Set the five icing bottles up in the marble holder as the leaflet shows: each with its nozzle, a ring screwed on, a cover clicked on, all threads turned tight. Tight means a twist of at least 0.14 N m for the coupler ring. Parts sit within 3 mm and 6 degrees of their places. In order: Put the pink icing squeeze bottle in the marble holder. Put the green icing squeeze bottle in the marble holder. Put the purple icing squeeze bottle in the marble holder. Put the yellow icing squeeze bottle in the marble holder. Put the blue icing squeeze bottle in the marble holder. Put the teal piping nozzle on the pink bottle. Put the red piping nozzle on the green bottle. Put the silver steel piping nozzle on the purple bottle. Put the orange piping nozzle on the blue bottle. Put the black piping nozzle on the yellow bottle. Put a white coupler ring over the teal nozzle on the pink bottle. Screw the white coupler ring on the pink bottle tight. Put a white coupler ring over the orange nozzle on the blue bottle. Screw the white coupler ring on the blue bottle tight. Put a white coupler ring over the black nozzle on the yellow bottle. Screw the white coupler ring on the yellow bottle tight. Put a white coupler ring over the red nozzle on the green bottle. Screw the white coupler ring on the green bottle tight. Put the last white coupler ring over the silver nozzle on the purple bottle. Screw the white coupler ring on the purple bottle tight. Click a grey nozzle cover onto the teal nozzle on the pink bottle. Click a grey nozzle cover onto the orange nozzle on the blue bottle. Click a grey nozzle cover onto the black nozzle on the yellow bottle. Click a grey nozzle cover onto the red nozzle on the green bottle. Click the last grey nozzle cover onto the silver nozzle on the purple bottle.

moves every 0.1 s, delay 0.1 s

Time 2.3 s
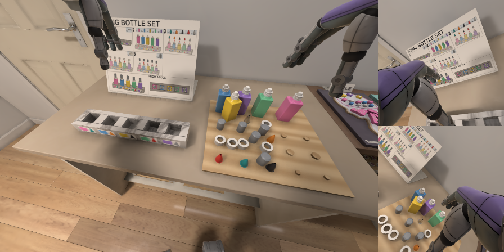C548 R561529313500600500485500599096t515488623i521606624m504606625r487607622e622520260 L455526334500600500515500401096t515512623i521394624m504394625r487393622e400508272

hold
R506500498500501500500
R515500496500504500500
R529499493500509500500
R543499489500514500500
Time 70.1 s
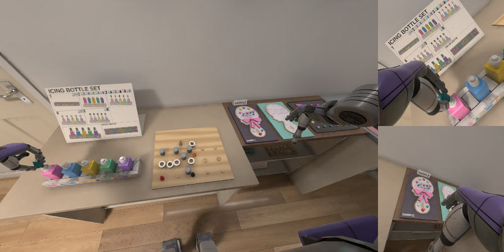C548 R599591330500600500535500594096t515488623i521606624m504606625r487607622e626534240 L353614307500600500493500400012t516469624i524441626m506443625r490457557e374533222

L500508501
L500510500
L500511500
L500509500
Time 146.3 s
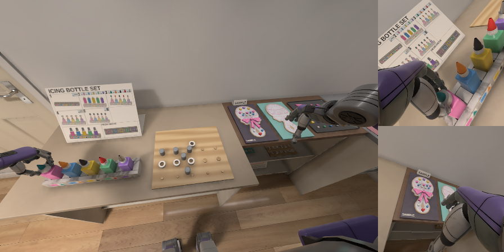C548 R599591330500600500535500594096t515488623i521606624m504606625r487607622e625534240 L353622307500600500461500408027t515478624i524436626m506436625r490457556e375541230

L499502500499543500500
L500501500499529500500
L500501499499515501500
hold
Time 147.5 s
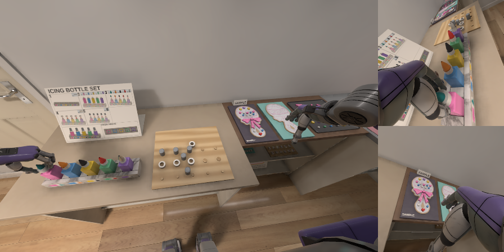C548 R599591330500600500535500594096t515488623i521606624m504606625r487607622e625534239 L353622307500600499423500436030t514479624i524434626m506434625r490457556e379549245

L500499499501453500500t500504500i500492500m500493500r500501503
L501499499501457500500t500502500i499490499m500492499r500502506
L501500500500460500500t501499500i499493499m500493499r500503507
L501499501501467500500i500498500m500498500r500501506
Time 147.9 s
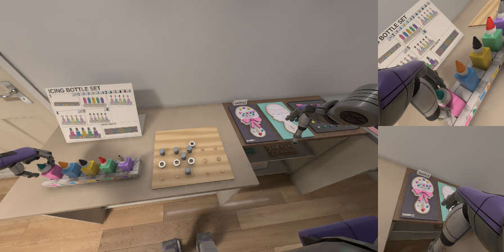C548 R599591330500600500535500594096t515488623i521606624m504606625r487607622e626534240 L353622306500600499474499403040t514483624i524427626m506427625r490458558e374540227

L501499501501474500500i500501500r500500504
L501499501501477500500t500499500i500502500m500502500r500500503
L501500500501478500500
L501500500501477500500i500501500m500501500
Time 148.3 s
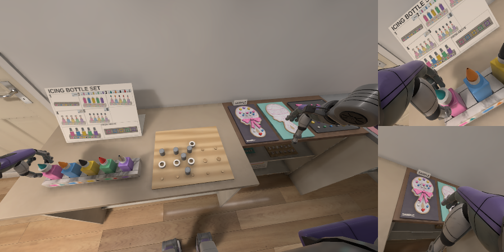C548 R599591330500600500535500594096t515488623i521606624m504606625r487607622e626534239 L353622306500600499514499401041t515481624i524425625m506425625r490460565e374535223

L500500500500475499500
L500500501500473500500
L499500501500472500500
L499500501500470500500
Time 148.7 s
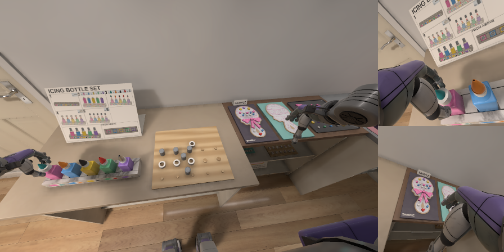C548 R599591330500600500535500594096t515488623i521606624m504606625r487607622e626534239 L354622306501600500548499412039t515481624i524426625m506426625r490460566e374535222

L500500500500460500500
L500500501500450501500e502515523
L500500501500446501500
L499499501500445501500
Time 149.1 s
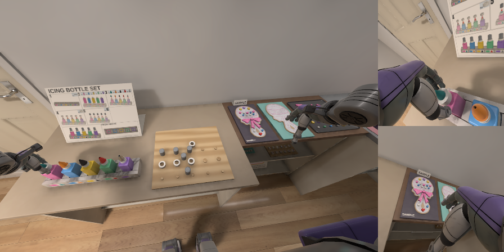C548 R599591330500600500535500594096t515488623i521606624m504606625r487607622e626534240 L354623307501600500587499451039t515481624i524426625m506426625r490460566e374539227

L501502499499445500500
L501500500499446500500
L501500500499454499500e512516537
L501501500499464499500
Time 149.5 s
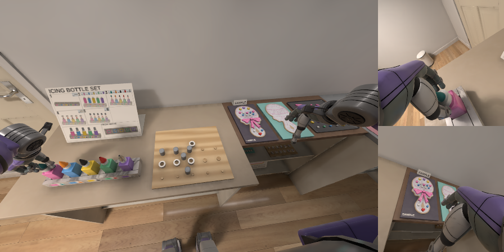C548 R599591330500600500535500594096t515488623i521606624m504606625r487607622e626534240 L353622307500600501597500525039t515481624i524426625m506426625r490460566e378548242

L501501500499480500500
hold
hold
hold
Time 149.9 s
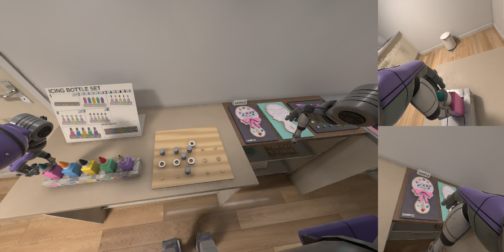C548 R599591330500600500535500594096t515488623i521606624m504606625r487607622e626534240 L353623307500600500583500556039t515481624i524426625m506426625r490460566e381551250

L500500500t500495500i500504500m500505500
hold
Li500505500m500505500
Lt500501500i500505500m500505500
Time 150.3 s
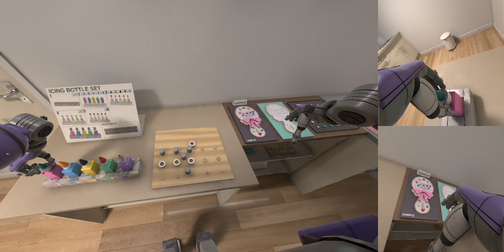C548 R599591330500600500535500594096t515488623i521606624m504606625r487607622e626534240 L353622307500600500583500556032t515477624i524430625m506430625r490460566e381551250

Lm500505500
Li500505500m500505500
Li500505500m500500499
Lt500498500i500501500m500501500
Lt501485497i499505498m500507497r500500499
Lt502473492i498511496m500513495r500500497
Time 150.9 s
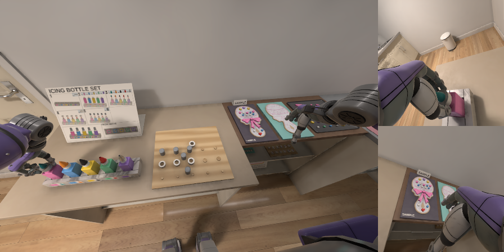C548 R599591330500600500535500594096t515488623i521606624m504606625r487607622e626534240 L353622307500600500583500556030t515479625i524434626m506434625r490460566e381551250

Lt502475493
Lt502476493i499512496r500500497
L500500500500507500500r500500497
L500500500500517500500
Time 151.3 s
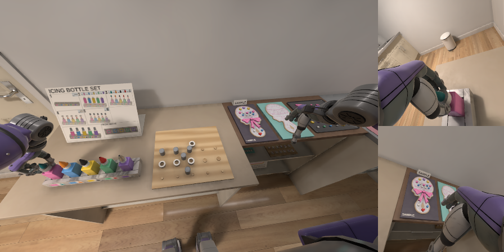C548 R599591330500600500535500594096t515488623i521606624m504606625r487607622e626534240 L353623307500600500583500555026t515476624i524435625m507435625r490460562e381551250

L500500500500531500500r500500497
L500500500500544500500
L500500500500552500500r500499497
L500500499500554499500t502475492i498512496m499513495
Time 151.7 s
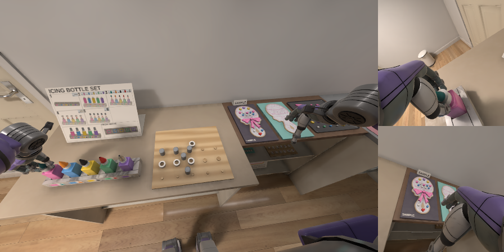C548 R599591330500600500535500594096t515488623i521606624m504606625r487607622e626534240 L353623307500600500600501509026t515476624i524435625m507435625r490460559e377547241

L500500499500555499500t502471491i497514496m499515494r500499498
L500500500501555499500t503468489i497516495m498516493r500499499
L501500500501549499500t503467488i497517494m498517493r500499499
L500500499501541499500m499516493r500499499
